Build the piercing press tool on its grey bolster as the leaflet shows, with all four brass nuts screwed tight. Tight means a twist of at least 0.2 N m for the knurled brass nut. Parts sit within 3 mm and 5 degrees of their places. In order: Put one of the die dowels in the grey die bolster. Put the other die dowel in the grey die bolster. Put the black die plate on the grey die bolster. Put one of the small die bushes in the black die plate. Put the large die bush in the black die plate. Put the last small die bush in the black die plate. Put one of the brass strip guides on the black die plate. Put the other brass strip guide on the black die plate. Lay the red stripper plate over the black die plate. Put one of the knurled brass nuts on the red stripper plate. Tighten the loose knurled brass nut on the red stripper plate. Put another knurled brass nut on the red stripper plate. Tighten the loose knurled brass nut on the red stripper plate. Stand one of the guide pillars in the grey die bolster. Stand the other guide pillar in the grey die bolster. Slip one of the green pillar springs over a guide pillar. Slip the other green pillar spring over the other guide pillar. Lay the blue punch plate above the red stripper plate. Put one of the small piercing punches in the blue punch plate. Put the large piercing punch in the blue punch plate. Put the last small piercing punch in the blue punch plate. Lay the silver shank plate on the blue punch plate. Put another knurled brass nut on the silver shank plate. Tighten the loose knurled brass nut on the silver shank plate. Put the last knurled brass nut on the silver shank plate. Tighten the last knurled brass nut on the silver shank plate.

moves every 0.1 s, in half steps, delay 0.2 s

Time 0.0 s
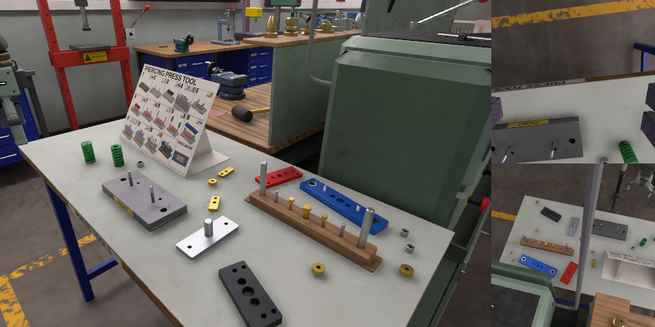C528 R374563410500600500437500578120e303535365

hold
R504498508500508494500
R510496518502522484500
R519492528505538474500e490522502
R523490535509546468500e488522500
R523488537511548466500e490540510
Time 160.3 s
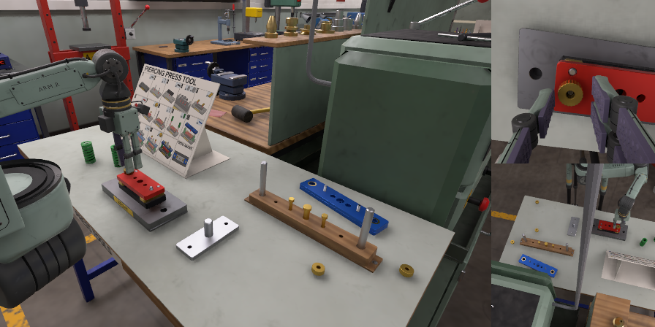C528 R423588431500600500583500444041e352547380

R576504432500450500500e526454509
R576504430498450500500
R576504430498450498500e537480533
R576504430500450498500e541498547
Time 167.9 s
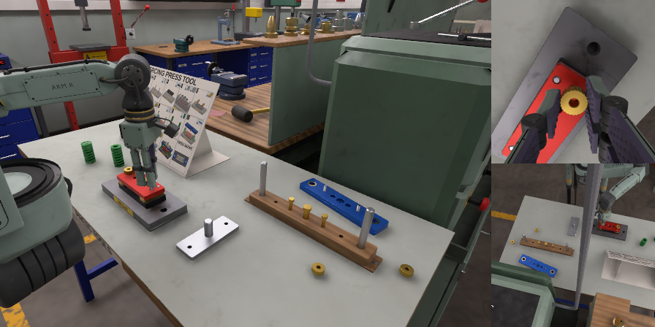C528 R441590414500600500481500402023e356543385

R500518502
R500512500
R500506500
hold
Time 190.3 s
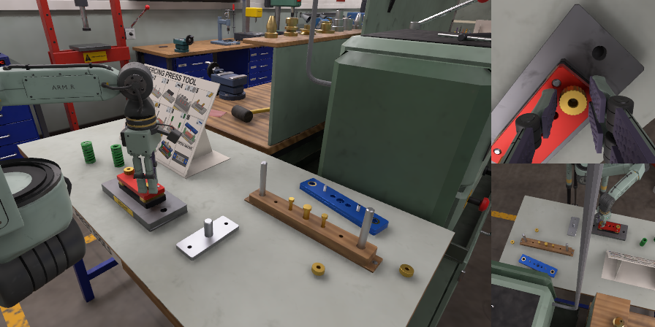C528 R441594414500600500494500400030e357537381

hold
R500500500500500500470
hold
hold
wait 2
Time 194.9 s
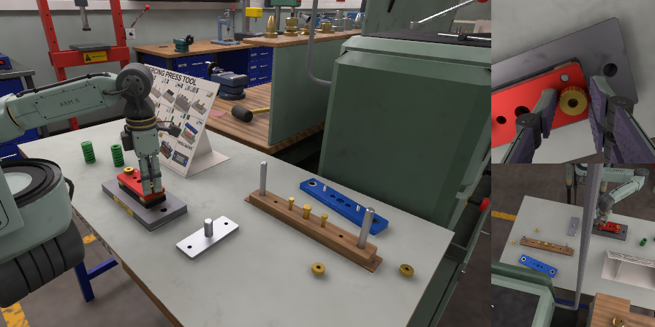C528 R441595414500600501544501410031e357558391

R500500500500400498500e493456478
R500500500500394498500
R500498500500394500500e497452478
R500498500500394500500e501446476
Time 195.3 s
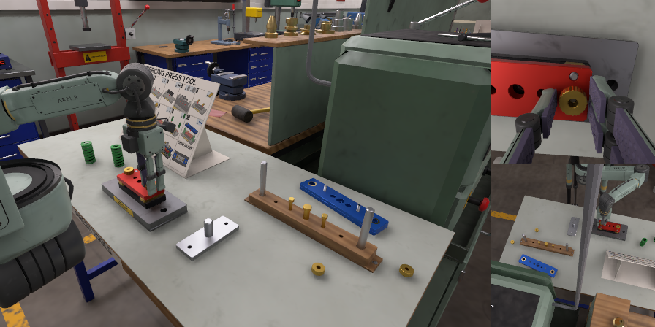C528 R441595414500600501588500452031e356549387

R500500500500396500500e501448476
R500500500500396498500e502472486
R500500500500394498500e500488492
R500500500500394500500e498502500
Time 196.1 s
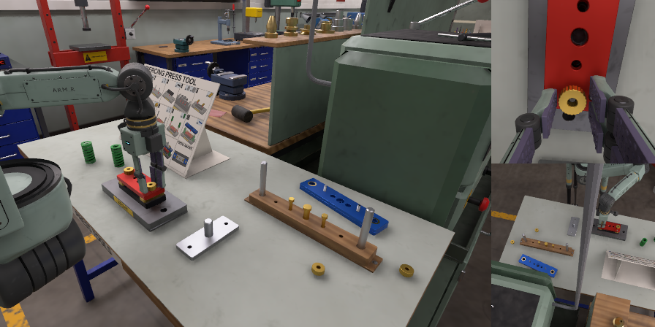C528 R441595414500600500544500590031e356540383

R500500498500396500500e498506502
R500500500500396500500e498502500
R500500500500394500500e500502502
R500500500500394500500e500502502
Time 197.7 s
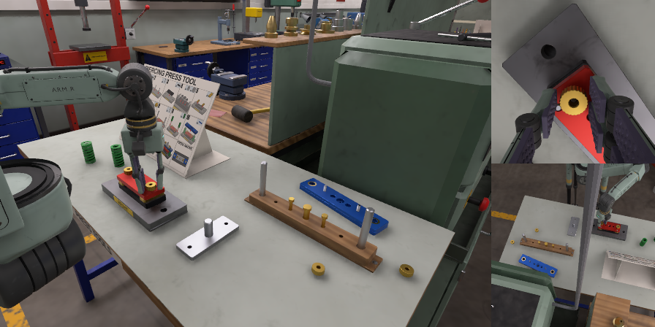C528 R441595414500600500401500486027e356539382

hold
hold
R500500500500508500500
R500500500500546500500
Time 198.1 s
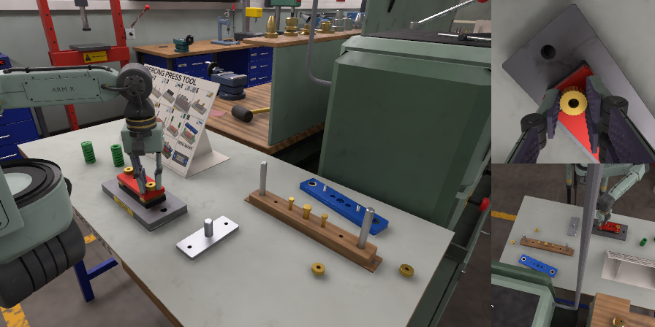C528 R441595414500600500401500486023e356539382

R500500500500588500500
R500500500500610500500e499556526
R500500502500612500500e500538518
R500500502500614500500e502514508
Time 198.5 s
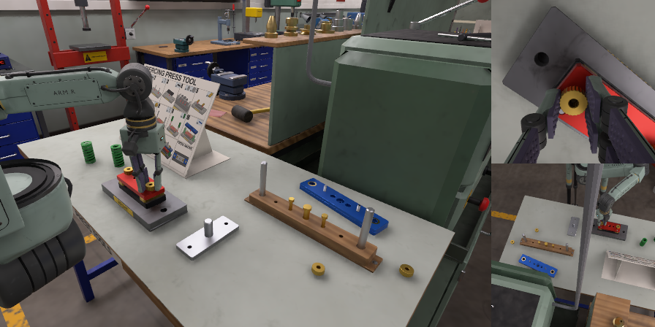C528 R441595414500600500405500530023e356547386

R500500502500614500500e502498500
R500500502500614500500e502502502
R500500502500610500500e500500500
R500500502500612500500e500504502
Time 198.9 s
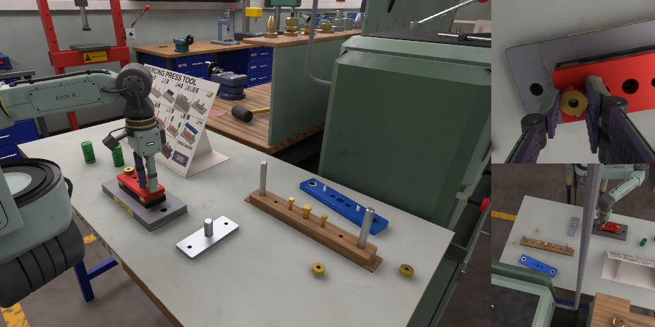C528 R441595414500600500461500592023e356550387

R502500500500612500500e500494498
R502500500500610500500e498504502
R502500500500612500500e498500500
R502500500500616500500e500502502
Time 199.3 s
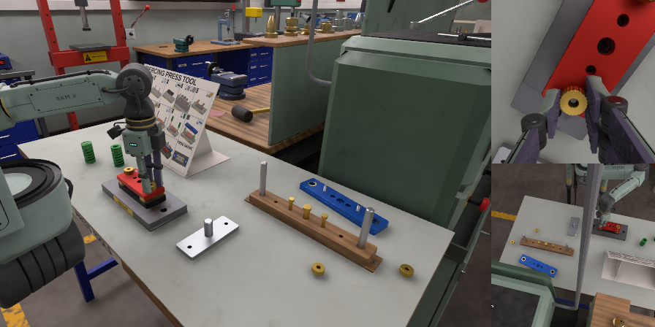C528 R441595414500600500542500591023e356550387

R502500500500614500500e500494498
R502500498500616500500e500496498
R502500498500614500500e498502500
R500500498500616500500e502504502
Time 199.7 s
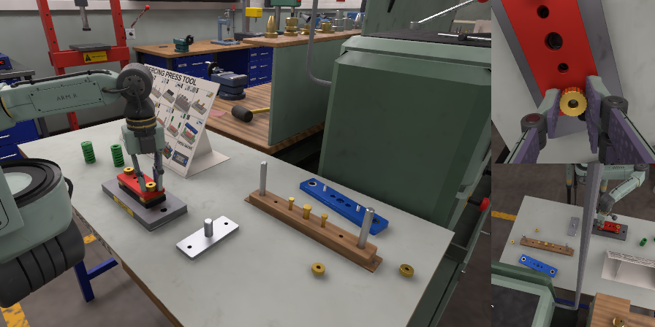C528 R441595414500600500596500528024e356549387

R502500500500616500500e500504502
R502500500498616500500e500522510
R500500498498608500500
R502500500500568498500e500530510
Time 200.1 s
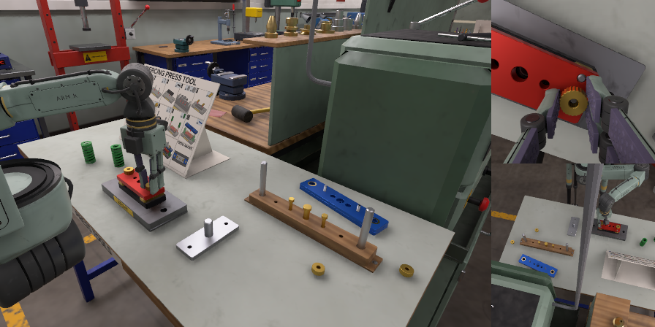C528 R441595414499600501584501446024e356551388

hold
hold
hold
R500500498498500500510
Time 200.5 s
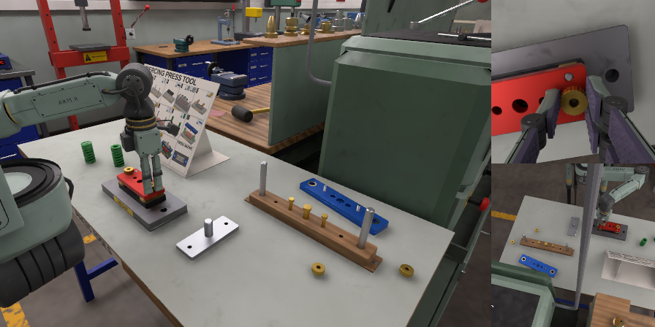C528 R441595414500600501556501417024e356555390

R500500498498500500507
R500500500500500500500
hold
hold
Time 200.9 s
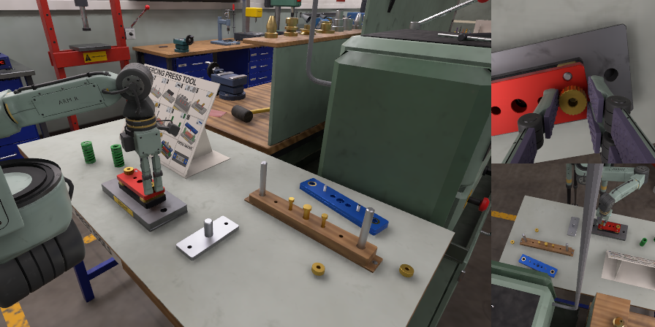C528 R441595414500600500556500417031e356555390

hold
R504474498500500500503
R514448496
R544450485500498500500e537458525
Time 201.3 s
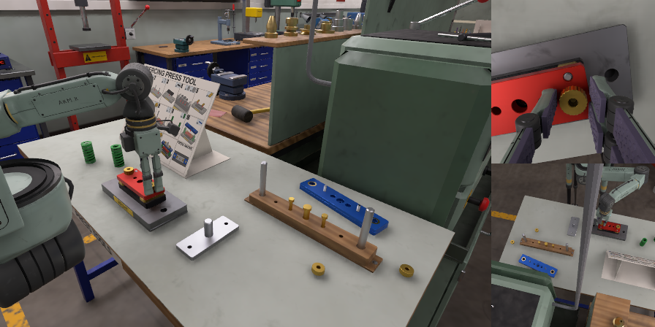C528 R441593414500600500556500417031e357554390

R575466476500496500500e557448539
R593480472500494500500e573450546
R597482470500494500500e581454548
R597484468500494500500e585454542
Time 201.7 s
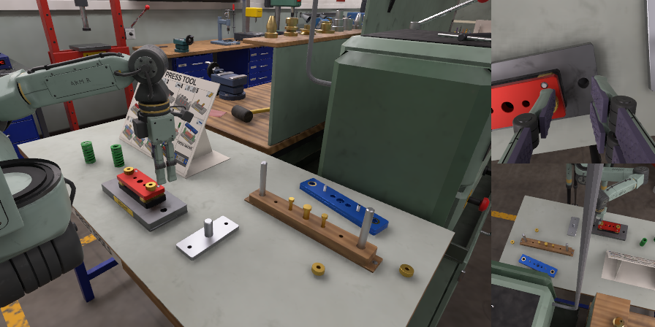C528 R456584409500600501558501418034e369544398

R599484468e589454536
R597484468500496498500e589462530
R597482468500494498500e597482536
R597482470500494498500e601500538
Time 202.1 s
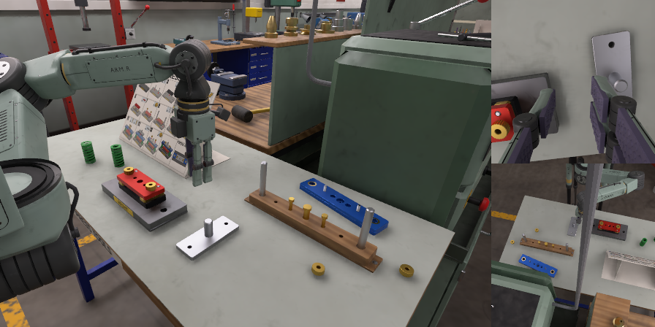C528 R477580402499600501561501421034e388534406

R595484470500496498500e601492526
R597484468500496498500e605496522
R595484468500494498500e606506517
R597484470500494498500e604498506
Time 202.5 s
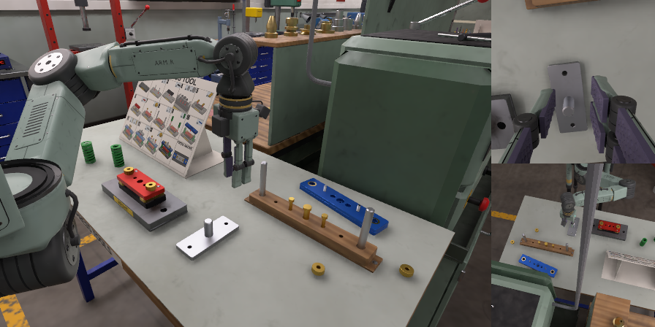C528 R498576395499600500564501423034e412532412

R597484470500494498500e600484492
R595482470
R597482468500496498500e606508487
R597484470500494498500e606512481
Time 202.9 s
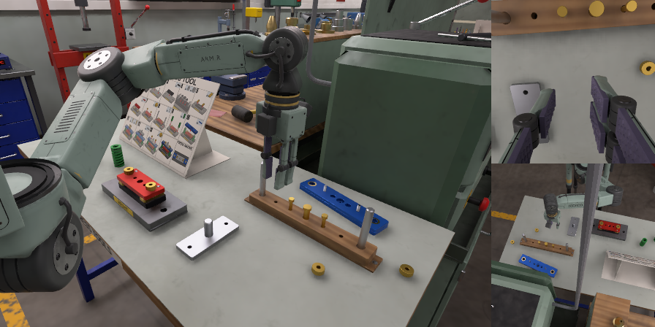C528 R520573388499600500567500426034e435531412

R597484470500494498500e597498470
R597482468502496498500e595492460
R597484468502496498500e593494454
R595490472502494498500e589498450
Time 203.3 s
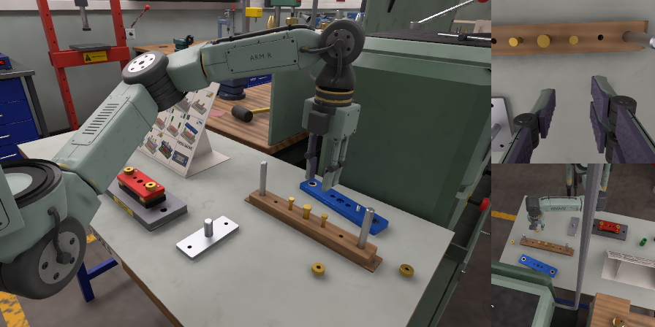C528 R541569381499600500570500428034e458531405

R585498474e577502450
R558518483500498498500e549512471
R530534493e520514494
R512528500e504512504
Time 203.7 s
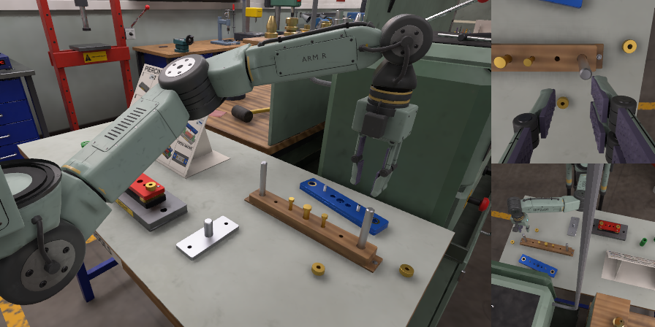C528 R559569375499600500572501431034e475532395

hold
hold
hold
R500522500
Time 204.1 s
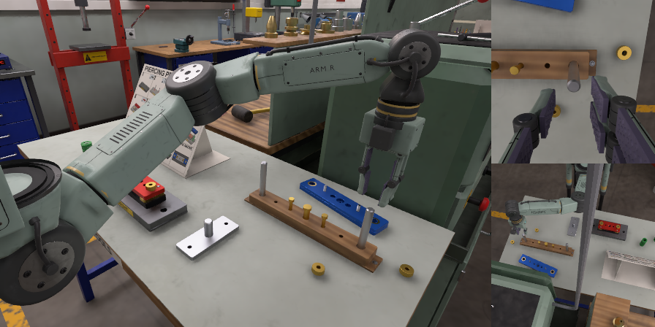C528 R560573375500600500572500431034e475534395

R500544500
R500552500
R500546500
R500544500e496514510
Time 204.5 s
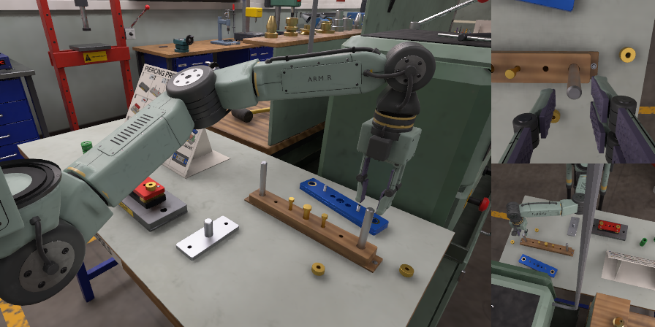C528 R560580375500600500572500431034e475538398

R500540500
R500524500
hold
R500500500
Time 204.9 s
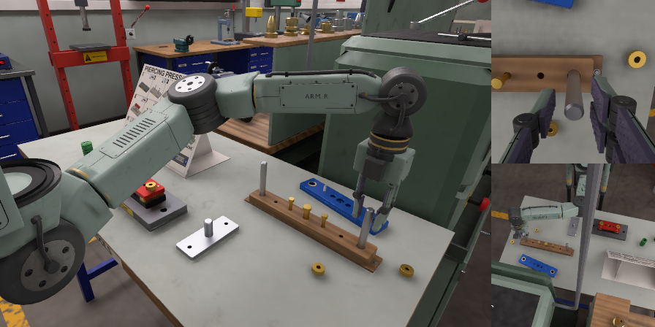C528 R560588375500600500572500431034e475541400

hold
R500500500500500500466
hold
hold
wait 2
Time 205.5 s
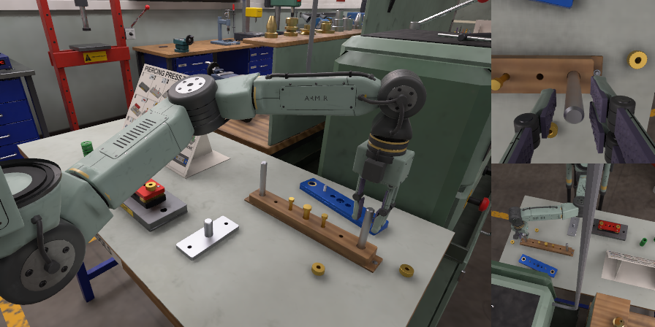C528 R560588375500600500572500431026e475541400

hold
hold
hold
R500494500
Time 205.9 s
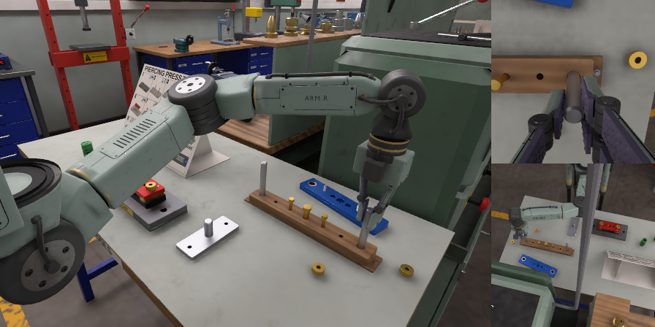C528 R560588375500600500572500431014e475541400

R500470500
R494446500
R466442509e470470507
R436454520e441468525
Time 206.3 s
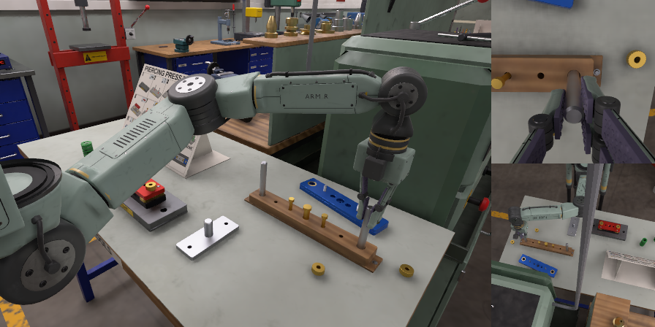C528 R560584375500600500572500431014e475539399

R413474526e419480540
R401490526e409492544
R397498528e403496540
R397498528e403498534
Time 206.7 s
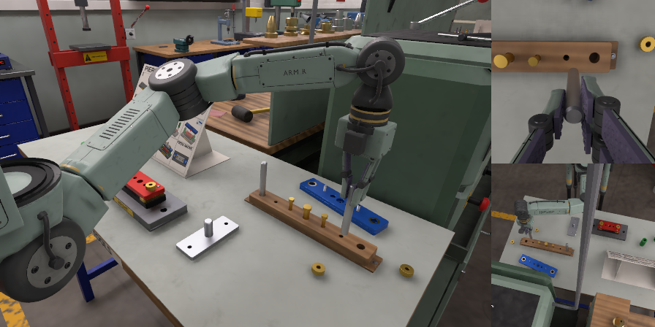C528 R546576379501600500572500431014e458534406

R395498529e401502530
R395498531e399504524
R395498531e398508518
R395498529e396512512
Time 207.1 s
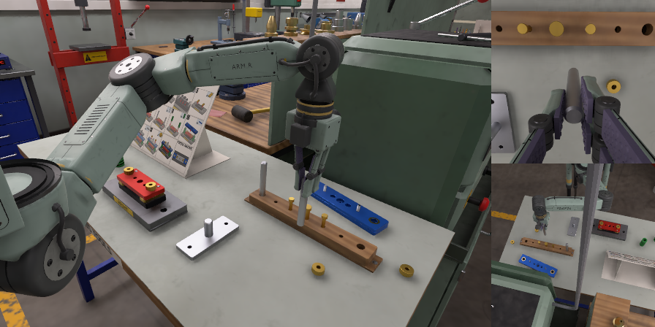C528 R523575385501600500572500431014e436534413

R397496528e398516506
R395498529e396520500
R395498529e396522494
R395498529e398524488
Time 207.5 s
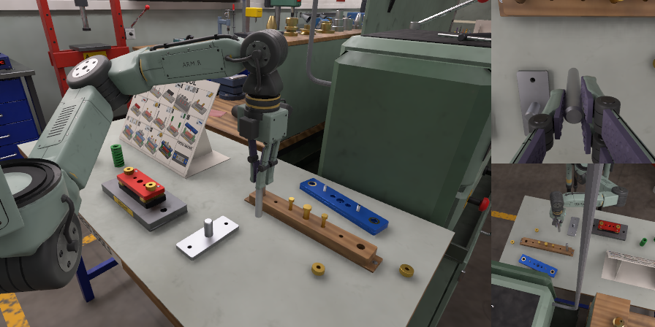C528 R501575392501600500572500431014e413537415

R395496531e391508473
R395498531e389500459
R397496528e391494447
R399498526e399498442
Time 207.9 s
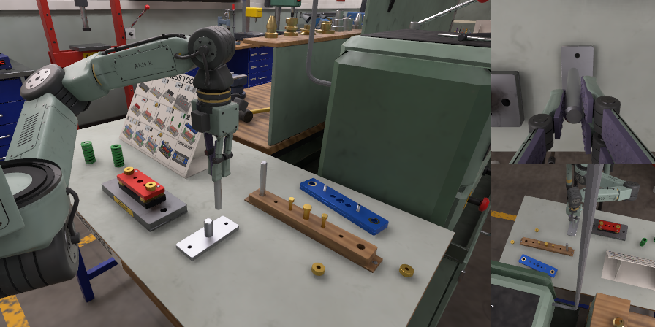C528 R478574398501600500572500431014e389540409

R401502526e402498434
R409512526e412502434
R436526518e439514455
R468538509e470522483
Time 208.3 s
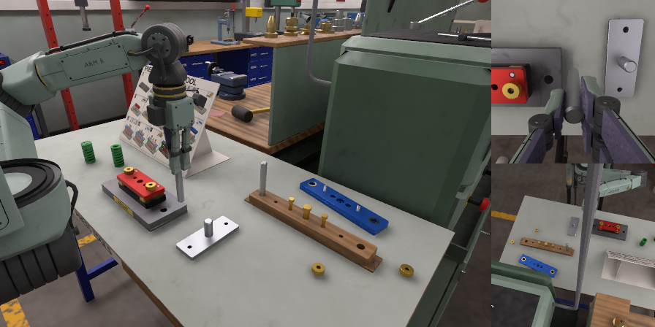C528 R456575404500600500572500431014e367541395

R488528504
R498508500
hold
hold
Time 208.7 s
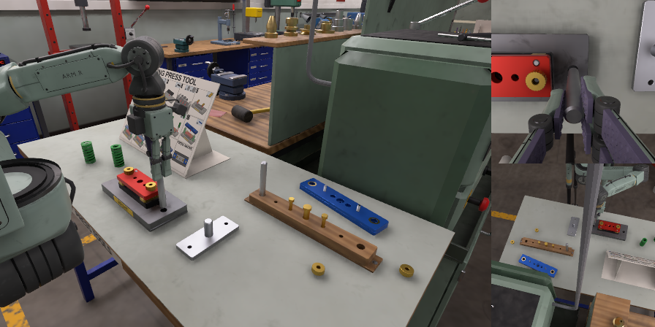C528 R449581406500600500572500431014e363544393

R500508500
R500516500
R500516500
R500512500
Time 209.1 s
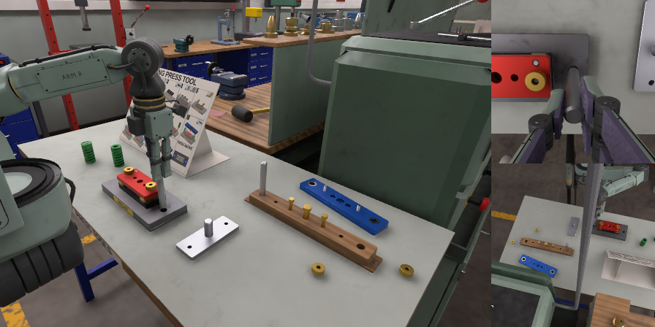C528 R449582405500600500572500431014e363545393

hold
hold
hold
R500508500
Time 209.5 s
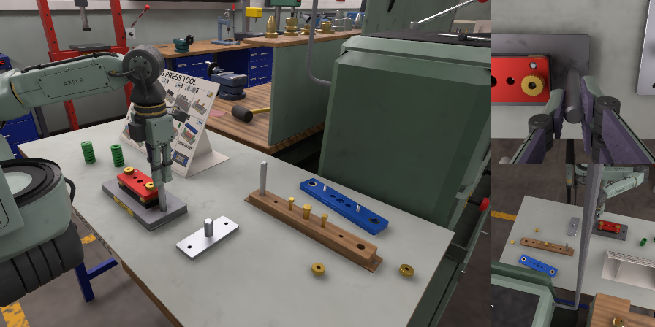C528 R449585406500600500572500431014e363546393

R500516500e496504498
R500516500
R500510500
R500506500
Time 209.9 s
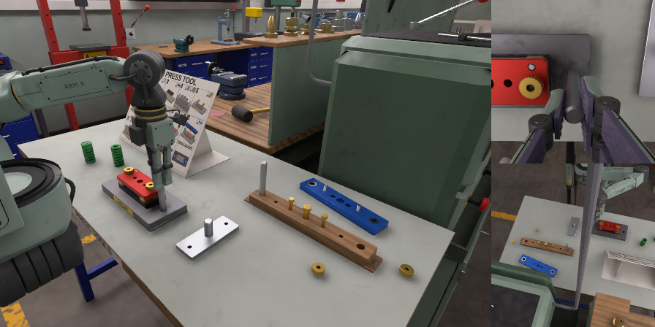C528 R449587406500600500572500431014e362547393

hold
hold
R500504500500500500512
hold
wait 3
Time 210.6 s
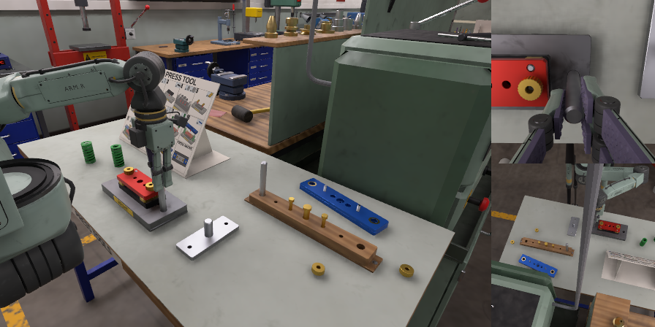C528 R449588406500600500572500431014e362547393

hold
hold
hold
hold
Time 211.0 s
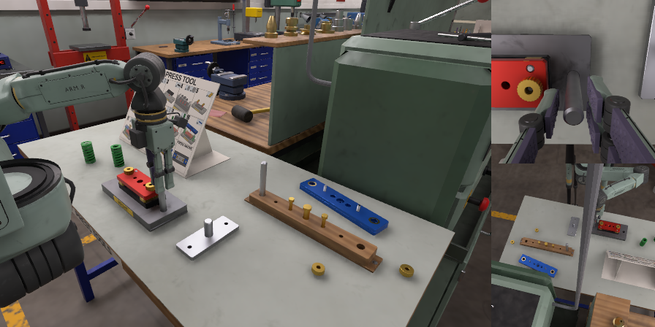C528 R449588406500600500572500431026e362548393

hold
R500472500500500500508
R504444500e510470498
R524436505e530456509
R548442515e553454525
R577458522e573454538
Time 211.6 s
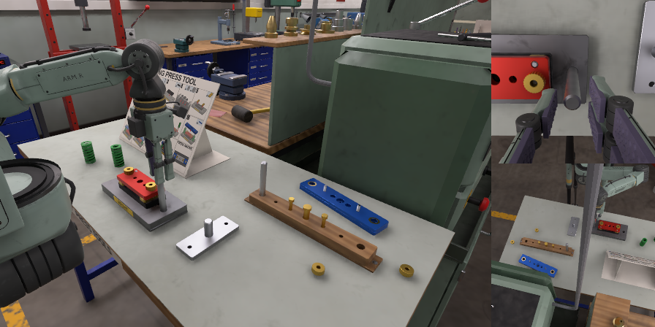C528 R451579406500600500572500431034e365542394

R591478526e585462544
R599486526e591468544
R599486528e593474538
R601484530e595476532
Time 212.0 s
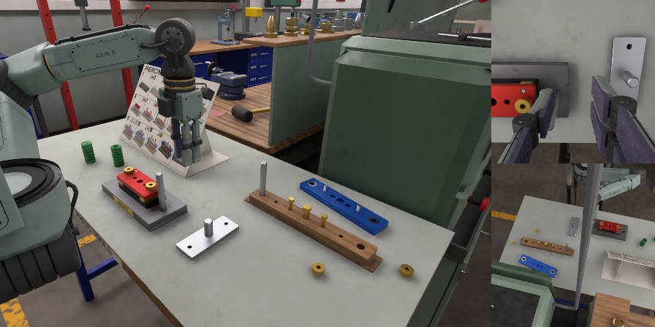C528 R470572411500600499572500431034e383533403

R599486528e595480526
R599486528e597484522
R597488528e594490518
R597492528e594496514
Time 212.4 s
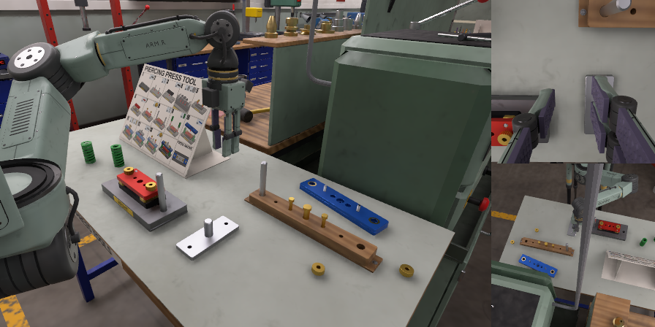C528 R491568417499600499572500431034e405529409

R591502526e588500510
R560522519
R530536509
R510528504
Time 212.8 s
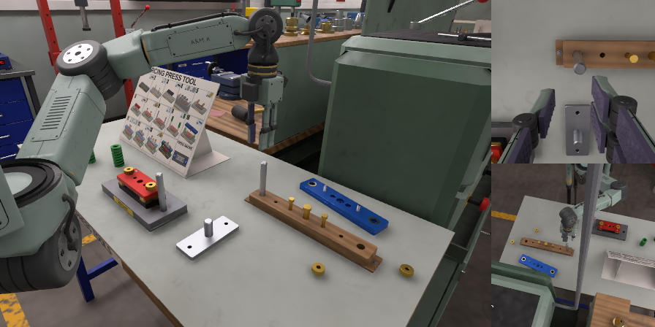C528 R510569422499600499572500431034e423529412

hold
hold
hold
R500524500
